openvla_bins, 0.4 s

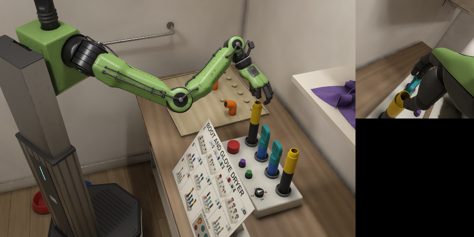R 317 -83 1389, 20 73 65, 57 46 -68, 53, tips 15 13 125, 24 80 125, 6 81 125, -10 40 66. Base. Camera 1187, -2 -75 -67

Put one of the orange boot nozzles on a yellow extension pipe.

132 134 106 142 174 142 143 128 128 128 128 128 128 128 128 128 128 128 128 128 128 128
